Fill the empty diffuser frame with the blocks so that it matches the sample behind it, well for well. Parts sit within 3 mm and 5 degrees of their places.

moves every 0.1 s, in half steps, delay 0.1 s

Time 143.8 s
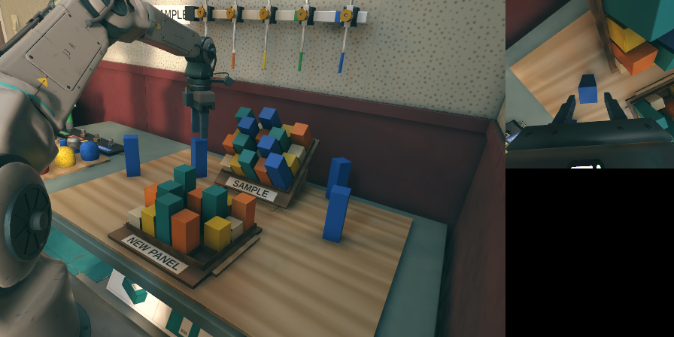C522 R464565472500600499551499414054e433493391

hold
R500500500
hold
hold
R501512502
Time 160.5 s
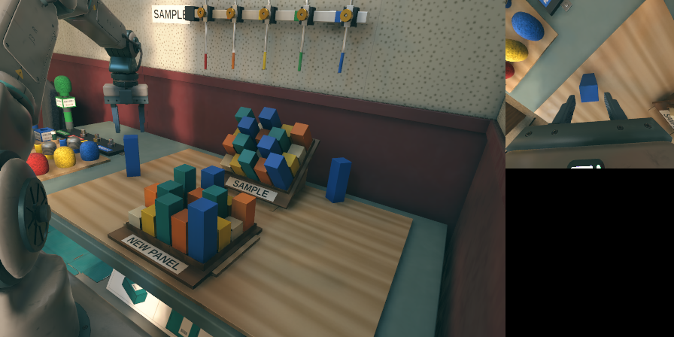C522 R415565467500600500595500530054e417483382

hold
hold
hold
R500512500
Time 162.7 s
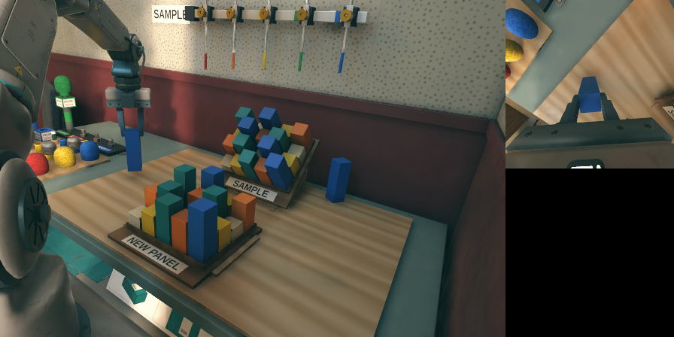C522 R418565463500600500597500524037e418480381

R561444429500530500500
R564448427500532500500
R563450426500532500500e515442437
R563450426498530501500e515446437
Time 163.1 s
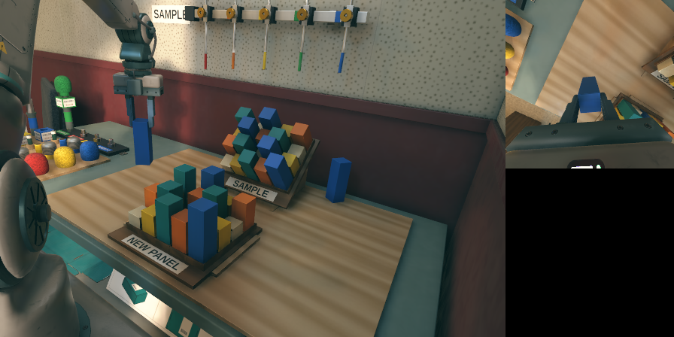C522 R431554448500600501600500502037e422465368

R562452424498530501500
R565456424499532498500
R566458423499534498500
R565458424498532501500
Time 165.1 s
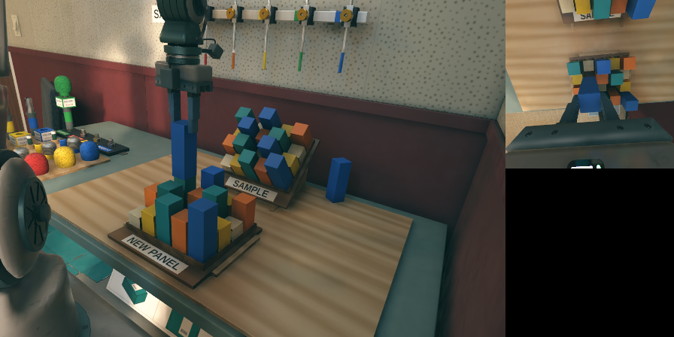C522 R466545407500600500583500445037e436445334

R500588500
R500584500
R500566500
R500548500
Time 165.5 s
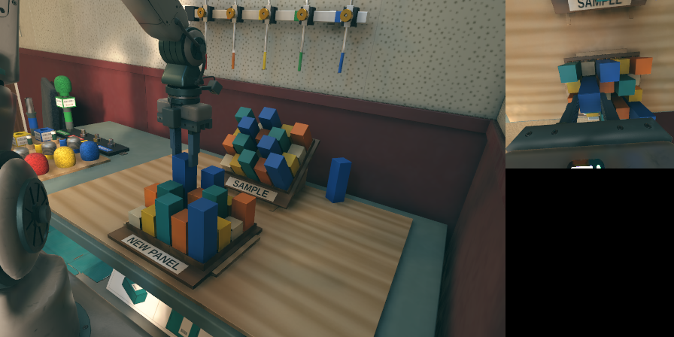C522 R466563407500600500583500445037e433449345

R500534500
R502526499
R500516500
hold
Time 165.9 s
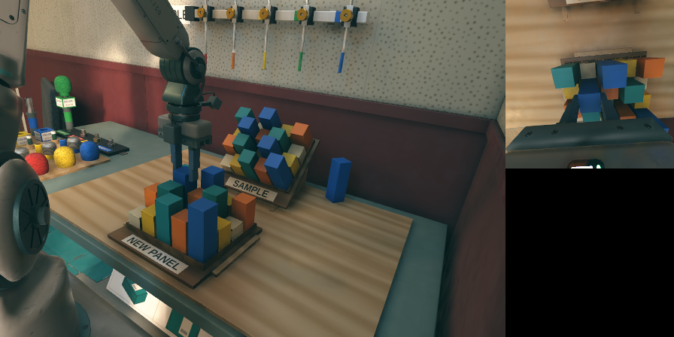C522 R466570407500600500583500444037e433452351

hold
R500506500500500500517
hold
hold
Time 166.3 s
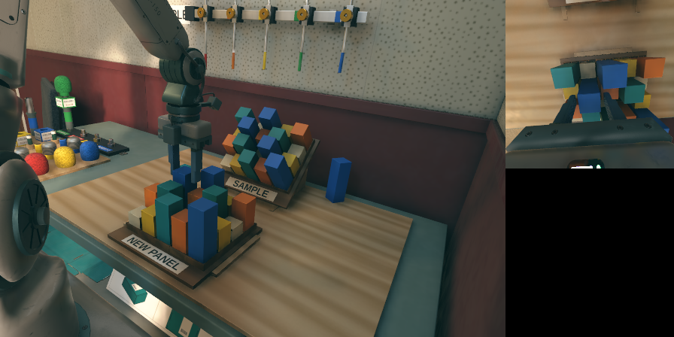C522 R466571407500600500583500444054e433452351

hold
R500486500
R503462501
R524446503502504499500
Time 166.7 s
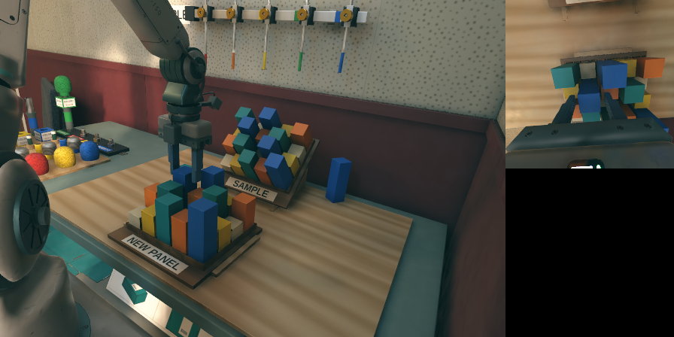C522 R466569407500600500583500444054e433452351

R556444508503510498500
R587452513505514497500
R603466517507516495500
R613478520507518493500
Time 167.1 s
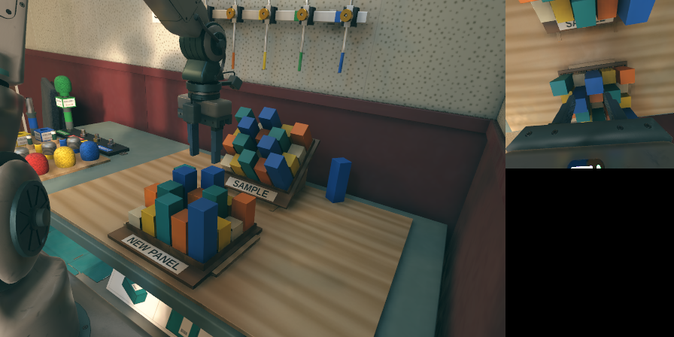C522 R479558409502600503579500438054e436450347

R615486523507518493500e525522541
R613490527507518493500
R612492530507518493500
R613496534507518493500
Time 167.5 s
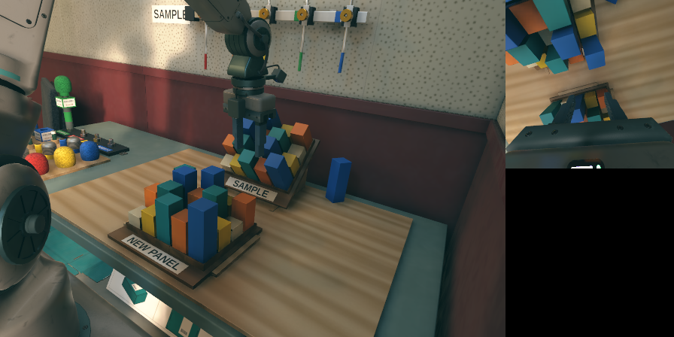C522 R503555415507599507570500428054e443454355

R612500540506518491500
R610502544506518491500
R606504546506518491500
R604506550506518491500
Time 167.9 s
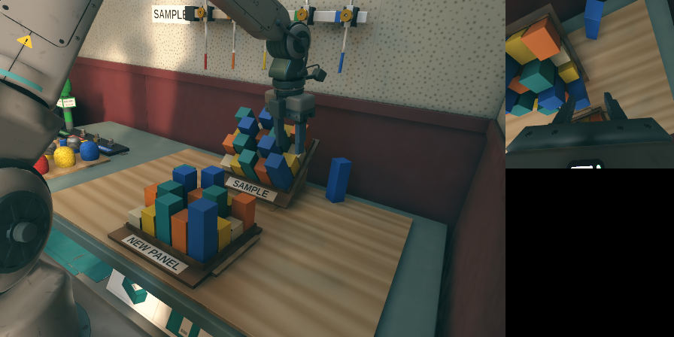C522 R527555423514599510560500420054e453463366

R602508557506518491500
R601510559506518491500e558576550
R599514560506518491500e565586545
R593516558506516491500e568590536
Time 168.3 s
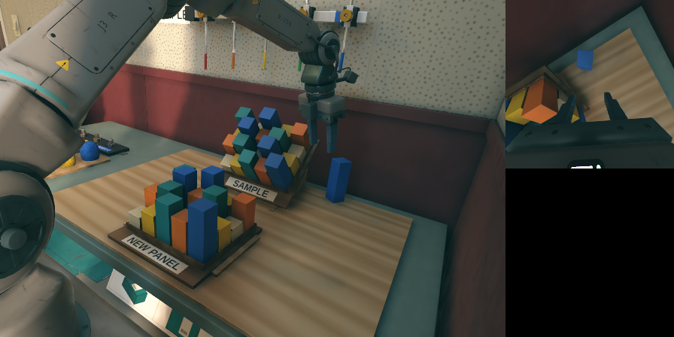C522 R549557435521597511548499412054e466477377

R582520553506516491500
R561524540504512492500
R534530525502506496500
R513526513
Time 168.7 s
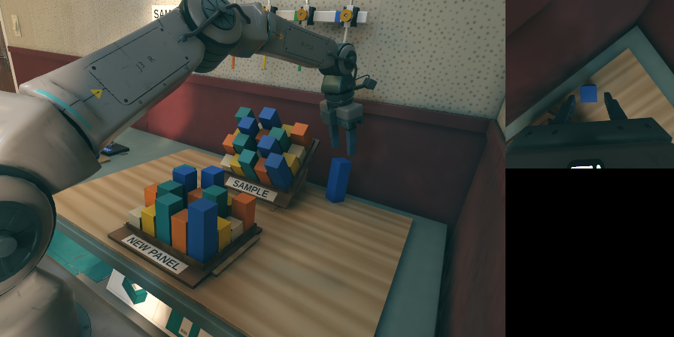C522 R565562445527596511539500408054e480496382

R503514505
R500504500
hold
R500500500
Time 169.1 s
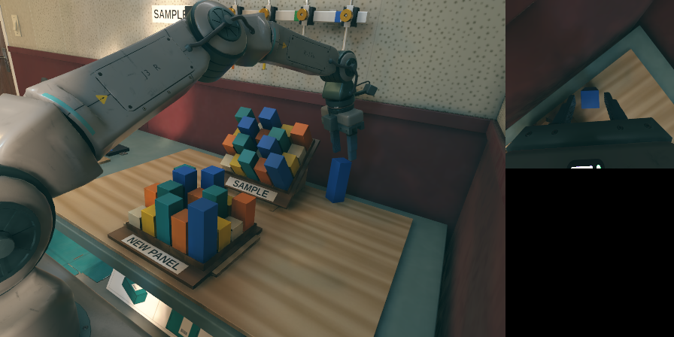C522 R565565445527596511539500408054e482499383

hold
hold
R499514498500506500500
R499528498500510500500
R500534500
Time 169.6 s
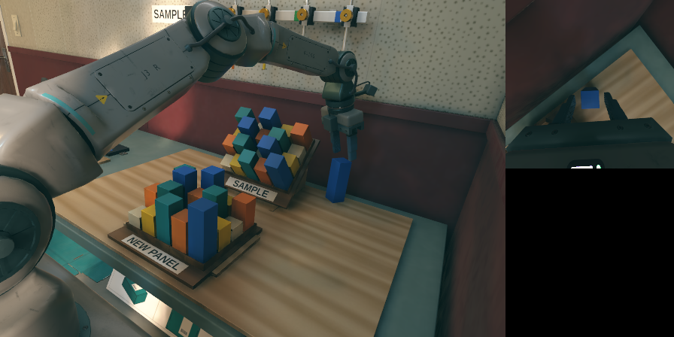C522 R565566445527596511538500407054e482500383

R503528501
R502518499
R500508500
hold
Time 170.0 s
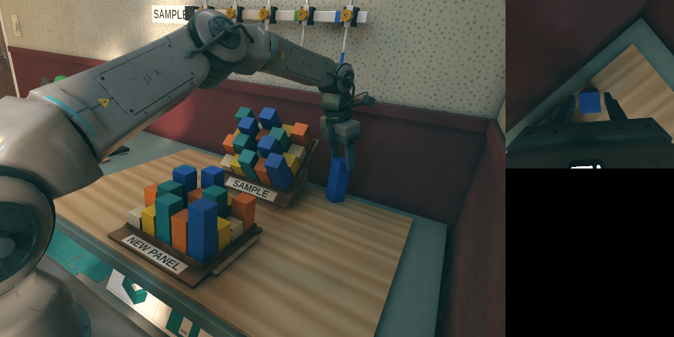C522 R566572445527596510535500406054e482502385

R500500500500500500468
hold
hold
hold
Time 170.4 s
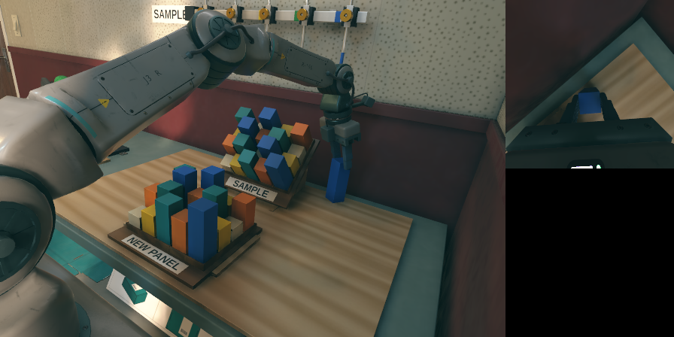C522 R565572446527596510535500406037e482502385

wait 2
R495480493
R488460486500498500500
R469444468502492499500
R449442447500488500500
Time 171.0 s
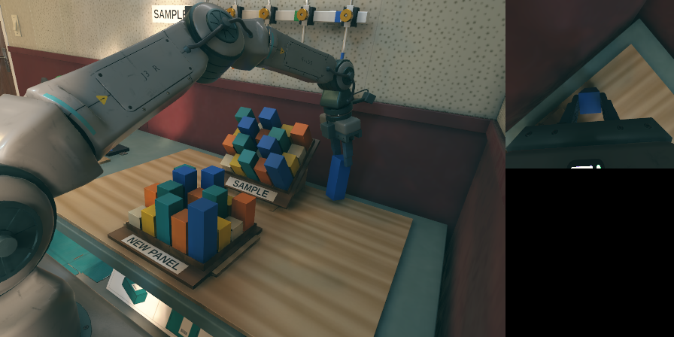C522 R565568444527596510536500407037e480499384

R436444435500486500500
R433450430498484501500
R428458430498484501500e433410449
R427458431498484501500e434416443
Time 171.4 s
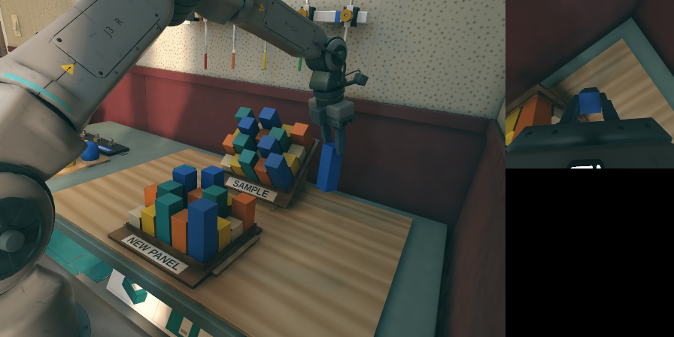C522 R552557432527595514545500411037e467477376

R424460431498484501500
R422462432498484501500
R420464436500482500500
R418464440500482500500
